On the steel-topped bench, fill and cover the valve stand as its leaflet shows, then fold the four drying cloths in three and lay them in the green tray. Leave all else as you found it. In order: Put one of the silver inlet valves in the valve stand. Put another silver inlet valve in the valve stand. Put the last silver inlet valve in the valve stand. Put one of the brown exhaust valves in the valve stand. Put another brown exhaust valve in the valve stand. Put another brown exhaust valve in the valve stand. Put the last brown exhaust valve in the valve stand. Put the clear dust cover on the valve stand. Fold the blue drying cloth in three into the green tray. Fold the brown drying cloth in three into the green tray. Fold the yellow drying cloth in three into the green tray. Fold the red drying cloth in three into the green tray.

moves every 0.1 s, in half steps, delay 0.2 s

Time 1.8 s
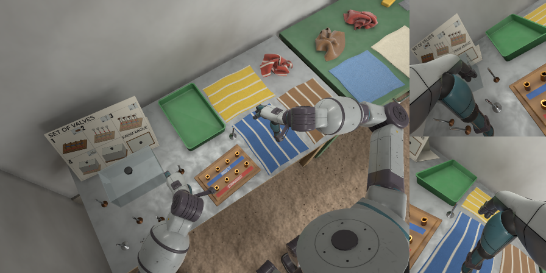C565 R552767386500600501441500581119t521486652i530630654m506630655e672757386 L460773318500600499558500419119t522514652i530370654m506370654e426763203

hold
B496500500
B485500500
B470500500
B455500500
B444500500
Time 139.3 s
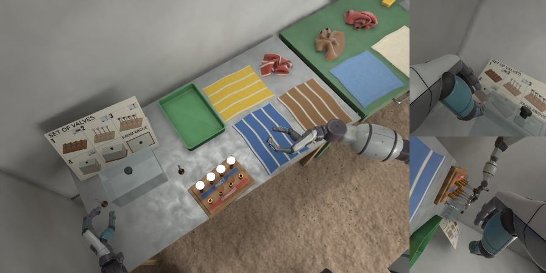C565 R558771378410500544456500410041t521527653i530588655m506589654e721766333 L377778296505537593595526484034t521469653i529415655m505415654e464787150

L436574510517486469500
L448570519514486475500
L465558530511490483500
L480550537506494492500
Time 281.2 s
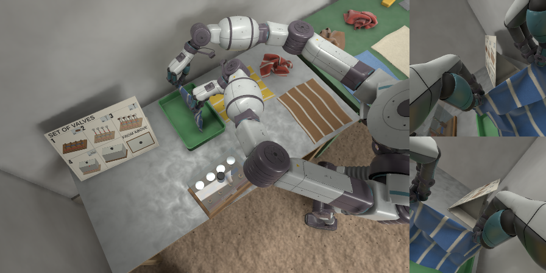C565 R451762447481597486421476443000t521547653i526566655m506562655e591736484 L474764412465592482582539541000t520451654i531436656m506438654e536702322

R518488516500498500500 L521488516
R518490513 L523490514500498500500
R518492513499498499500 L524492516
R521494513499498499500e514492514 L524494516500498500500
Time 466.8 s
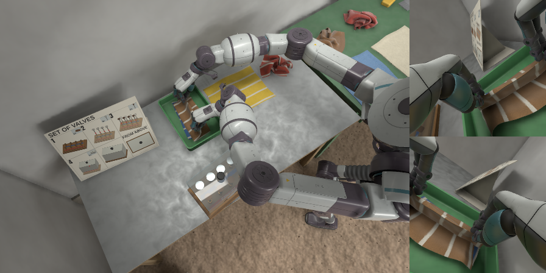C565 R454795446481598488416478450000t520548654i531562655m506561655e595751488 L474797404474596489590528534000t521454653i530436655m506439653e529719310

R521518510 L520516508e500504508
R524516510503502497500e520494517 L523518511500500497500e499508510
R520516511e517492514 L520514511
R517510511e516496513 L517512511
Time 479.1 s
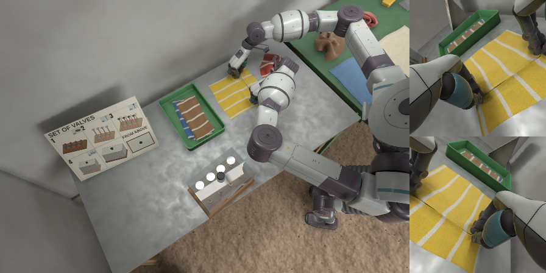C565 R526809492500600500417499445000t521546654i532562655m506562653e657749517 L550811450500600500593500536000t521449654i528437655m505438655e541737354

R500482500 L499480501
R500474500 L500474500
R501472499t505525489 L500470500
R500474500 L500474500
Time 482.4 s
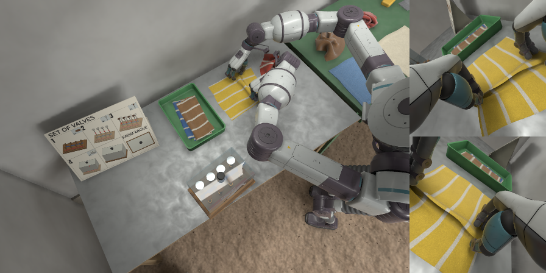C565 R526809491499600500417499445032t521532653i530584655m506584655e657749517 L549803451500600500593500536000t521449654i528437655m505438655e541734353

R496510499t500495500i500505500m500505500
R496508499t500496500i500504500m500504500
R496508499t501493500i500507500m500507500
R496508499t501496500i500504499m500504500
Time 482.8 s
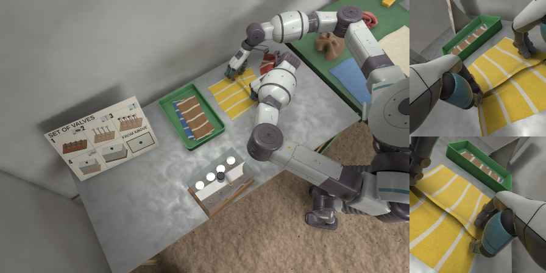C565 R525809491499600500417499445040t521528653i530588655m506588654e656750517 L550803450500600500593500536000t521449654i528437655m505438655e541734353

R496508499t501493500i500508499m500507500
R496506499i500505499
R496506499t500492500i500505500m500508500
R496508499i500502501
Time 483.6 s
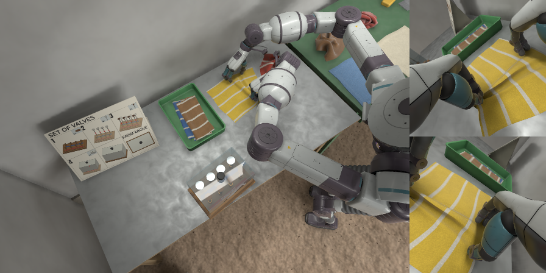C565 R523809490499600500417499445065t521514653i530598655m506602654e655750517 L550803450500600500593500536000t521449654i528437655m505438655e541734353

Rt500498501i500506500m500506501
Rt500501501
Rt500502500i500499500m500504501
Rt500507500i500495500m500499501
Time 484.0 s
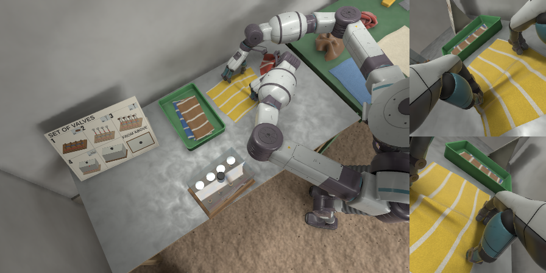C565 R523809490499600500417499445073t521511654i530604655m506604654e654750517 L550803450500600500593500536000t521449654i528437655m505438655e541734353

Rt501514499i500491500m500496500
Rt501519498i500488499m500494499
Rt501514498i500492499m500494499
Rt500507499i500495499m500494500
R500500500500500500500t500500501i500497500m500495501
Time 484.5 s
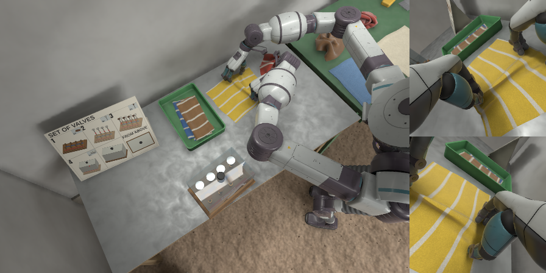C565 R523810490499600500417499445051t522525652i530594654m506600653e654750517 L549803450500600500593500536000t521449654i528437655m505438655e541734353

R500494500t500497501i500498500
R501490501t500497501
R504486501500500497500t500497500i500502500m500500501
R507482504t500495500i500504500m500501500
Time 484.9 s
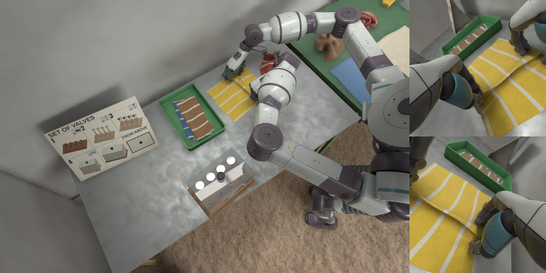C565 R523809490499600500417499445045t522527653i530591654m506594654e655750517 L549804451500600500593500536000t521449654i528437655m505438655e541734353

R510484507t500494501i500505501m500502500
R511490511
R513496510
R510498507t500499500
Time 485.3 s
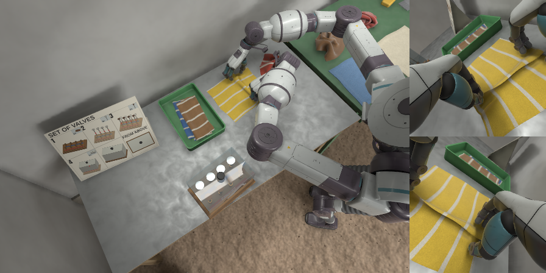C565 R524806491500600500417500445053t522522653i530595654m506596654e656749517 L549803450500600500593500536000t521449654i528437655m505438655e541734353

hold
hold
hold
hold
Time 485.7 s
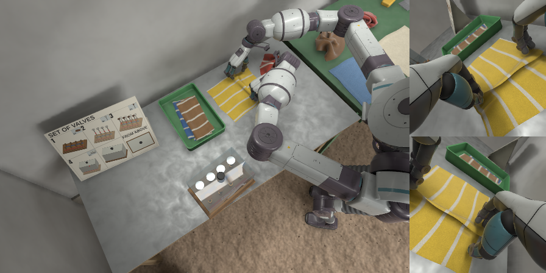C565 R526806492500600500417500445055t522520653i530596655m506596654e657749517 L549803451500600500593500536000t521449654i528437655m505438655e541734353

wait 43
Rt500501500i500499500
R500502500499500501500t500504500i500496500m500496500 L500504500t504474489i501516493m502507495
R499504499t500508500i500492500m500493500 L500508500t502493495i502501498m501495498
R497504500499500501500t500510500i500494500m500490500 L499512499t501512500i501486500m501484500
R496502499t500504500i500494500m500495500 L499510499t500519501i501481500m500479501
R496502499500500503500t500503500i500495500m500495500 L500510497t500519501m500485500
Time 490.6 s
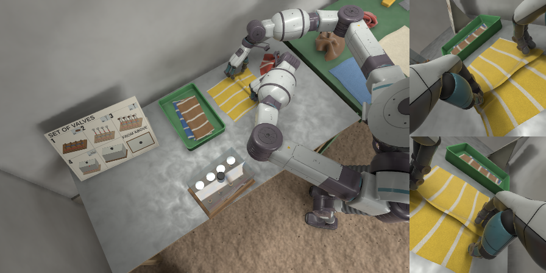C565 R526806492500600499417499445046t522525653i530591655m506591654e657749517 L549804451500600500593500536000t521449653i529435655m506435654e540734353

R497504497499500504500i500497500m500499500 L500510497t500511500m500492500
R499504499t500510498i500493498m500497499 L499510499
R499504499t500502500i500499500m500499500 L499510499
R496504499499500501500t500504499i500497499m500498500 L500508500
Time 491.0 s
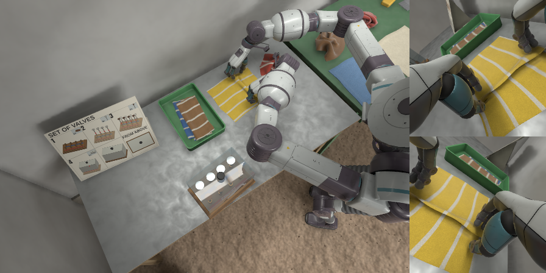C565 R525807491498600499417497445036t522529653i530585655m506586654e658750517 L549807450500600500593500536029t521467653i530418655m506417654e540736353

R496506499t500497501i500503501m500500501 L500510500499500501500
R497506497497500503500 L500508500
R499504499 L500508500
R500502500 L499504499
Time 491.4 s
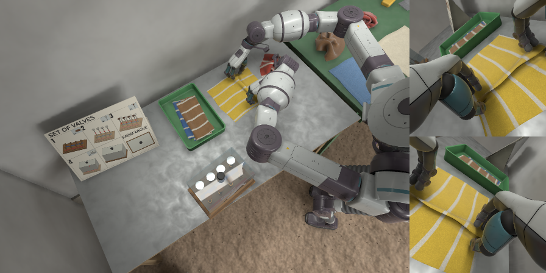C565 R524807491497600498417496445031t522533653i530583654m506585655e657750517 L549809450499600499593501536030t521467653i530417655m506417655e540737353

R499502499
R499502499 L500502500
hold
hold
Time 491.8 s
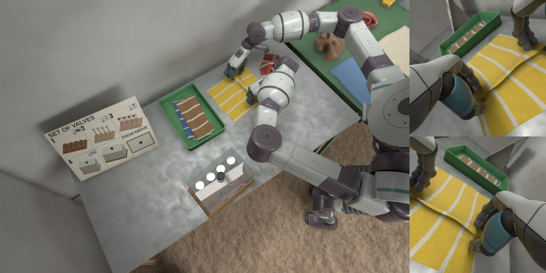C565 R524808491496600497417495445033t522531653i530585655m506585655e657750517 L549809450499600499593501536030t521467653i530417655m506417655e540737353

hold
hold
R500502500 L500502500
R500506500 L500504500
R500508500 L500506500
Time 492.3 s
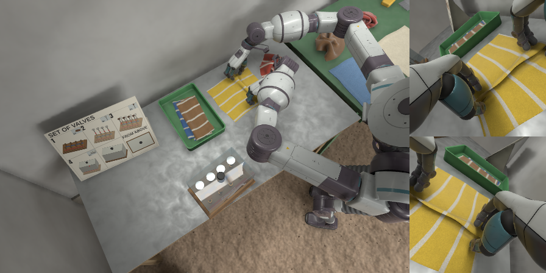C565 R524808491496600497417495445033t522531653i530585655m506585655e657750517 L549810450499600499593501536030t521467653i530417655m506417655e540737353

R500508500 L500508500
R500508500 L500508500
R500510500 L500506500
Rt500499500 L499506499
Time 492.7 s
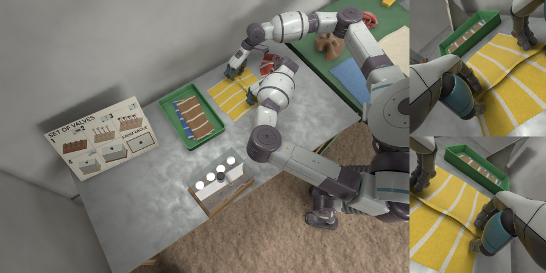C565 R524809491496600497417495445033t522532653i530585655m506585655e657751517 L549811450499600499593501536030t521467653i530417655m506417655e540738353

L499508499
hold
L499506501
Rt500499500
hold
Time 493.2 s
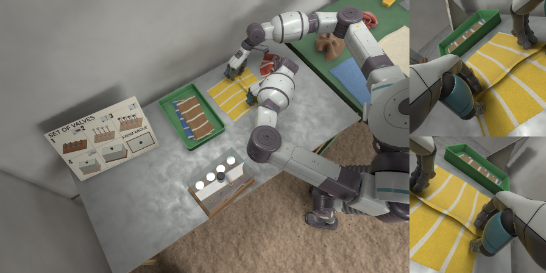C565 R524809491496600497417495445033t521531653i530585655m506585655e657751517 L549811450499600499593501536030t521467653i530417655m506417654e540739353

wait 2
R500508500500500500500 Lt500499501
R500510500501500499500
L499508501
R499510501500500497500
Rt500498501
L497508500t500501500
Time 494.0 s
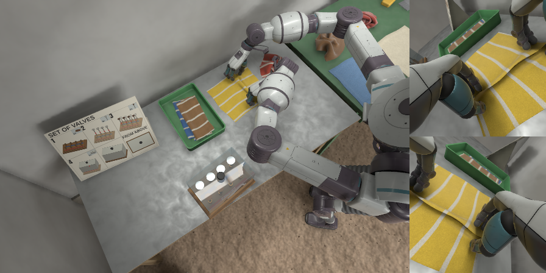C565 R524809491497600499417497445033t521532653i530585655m506585655e656751517 L549811450500600499593501536029t521467654i530417655m506417655e540739353

Lt500501499
hold
hold
hold
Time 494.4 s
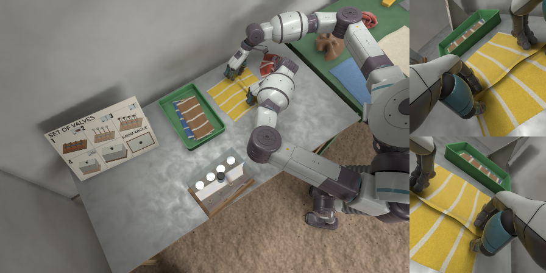C565 R524809491498600499417498445033t521532653i530585655m506585655e656751517 L549811450500600499593501536030t521467653i530417655m506417654e540739353

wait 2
R500510500500500500500 Li500499500
R500510500501500499500t500497501
R499510501
R499510501500500497500
Rt500497500 Lt500499501
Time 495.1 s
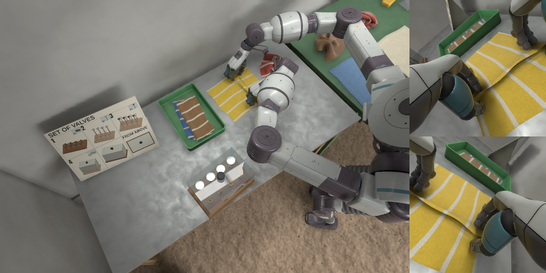C565 R524809491499600500417499445033t521532653i530585655m506585655e655751517 L549811450499600499593501536030t521468653i530417655m506417654e540739353

hold
hold
Rm499501500
R501508501500500500500
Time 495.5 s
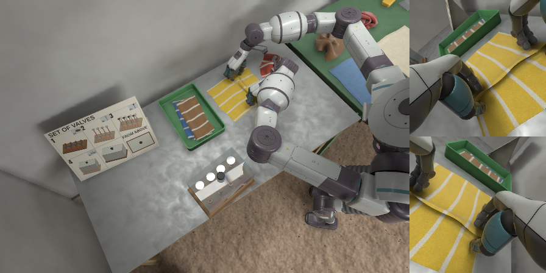C565 R524809491499600500417499445034t521530653i530585655m506584654e655751517 L549811450500600499593501536030t521467654i530417655m506417654e540739353

Rt501498500
Rm500501500
R499508501
hold
Rt500499500 Lt501500499
Rt500501500i500498500m500499500 L497508500500498500500t500497500i500502500m500502500
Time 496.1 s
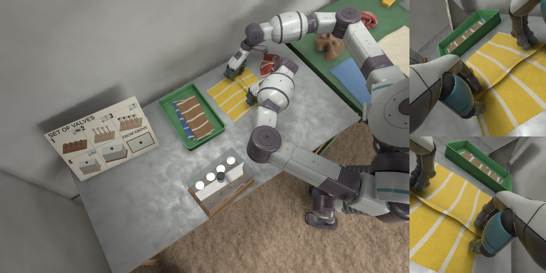C565 R524809491499600500417499445035t521529653i530585655m505585654e655751517 L549811450500600499593501536030t521467654i530417655m506417654e540739353

R500510500t500505500i500495500m500496500 Lt500494500i500505500m500505500
L499506501t500495500
Ri500494500m500496500 Lt500494500i500506500m500505500
Rt500504500i500494499m500496500 Lt500494500i500506500m500505500
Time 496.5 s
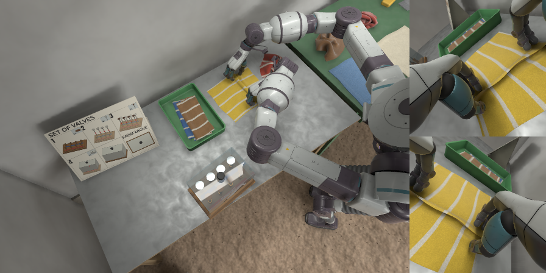C565 R523809490499600500417499445031t521531653i530583655m505583654e655751517 L549811450500600500593500537024t521464654i530420655m506420654e540739353

R501508501t500504500i500494499m500496500 Li500506500m500505500
Rt500504500i500494499m500496500 L497508500t501494500i500506500m500505500
R499508501t500504500i500496500m500496500 Lt501494500i500506500m500505500
Rt500504500m500496500 Lt501493499i500506500m500505500
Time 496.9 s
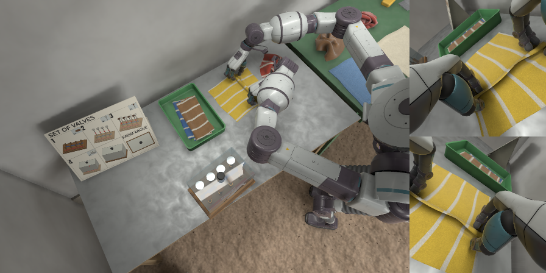C565 R524809491499600500417499445021t521536653i530577654m505578654e655751517 L549811450500600500593500537013t521459654i530426655m506426654e540739353

R497510500t500505500i500497500m500496500 L497506500t500493499i500506500m500505500
Rt500505500i500496500m500496500 Lt500493499i500507499m500505500
Rt500506500m500496501 Li500507499m500506500
R499508499t500506499i500496500m500496500 L499508501t500498499i500507499m500506499
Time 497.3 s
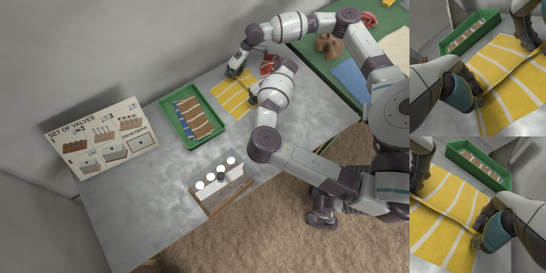C565 R524809491500600500417500445014t521538654i530573654m505573654e655751517 L549811450500600500593500537003t521455654i530432655m506431655e540739353

Rt500507499i500496500m500495500 Lt500499499i500504499m500507499
R499508501t500508499i500495500m500495500 Lt500490497i500506498m500503498
R499508501i500495500m500495500 Lt501478493i499511495m501506497
Rt500506500i500494500m500495500 L500506500t503467488i499517492m501508495
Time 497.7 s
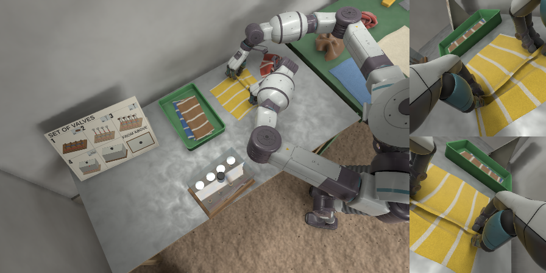C565 R524809490500600500417500445006t521542653i530569655m505568654e655751517 L549811450500600500593501537000t522457654i530438655m505435655e540739353

Rt500501500i500493500m500494500 Lt503465486i499519491m501509495
Rt500504499i500496499m500499500 Lm501509495
Rt501516495i499490496m501495497 Lt504465486
Rt502528490i499485493m501492495 L500508500
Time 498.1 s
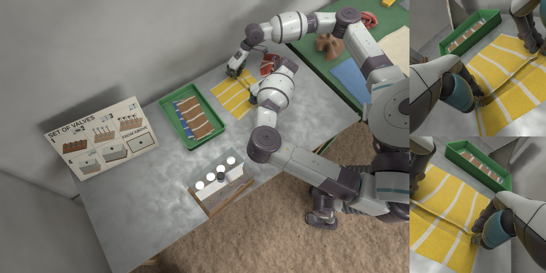C565 R524809490499600500417499445001t522543654i530565656m505564655e655751517 L549811450500600500593500537000t521455654i528437655m506437654e540739353

Rt503536486i499481491m501489495
hold
L499506501
hold
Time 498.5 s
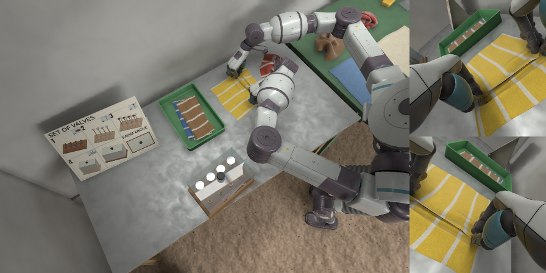C565 R524809490499600500417499445000t521544654i529563655m506562654e655751517 L549811450500600500593500537000t521453654i527435655m507437654e540739353

hold
R500508503 L500508500
hold
L499508501
Ri501478490
hold
R499510501 L499506501
R500510500
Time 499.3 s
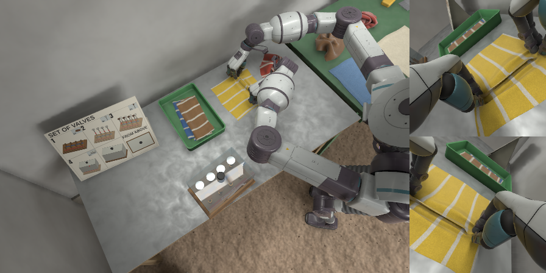C565 R524809490499600500417499445000t521546654i529565655m505562654e655751517 L549811450500600500593500537000t521453654i527435655m507437654e540739353

hold
L500508500
R500508503
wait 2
R500504500 L499502501
R500498500 L499496501
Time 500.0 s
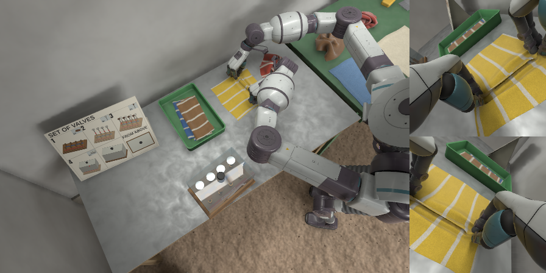C565 R524809490499600500417499445000t522546654i529565655m505562654e656751517 L549811450500600500593500537000t521453654i527435655m507437654e540739353

R500488500 L499488501
R501478501 L499478501
R501472499 L499472501
R501472499 L499470501
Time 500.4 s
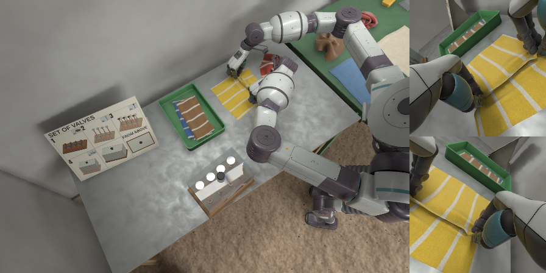C565 R524807490499600500417499445000t521546654i529565655m505562654e656750517 L549809450500600500593500537000t521453654i527435655m507437654e540738353

R501476499 L500476500
R500482500 L500482500
R500490500 L500490500
hold
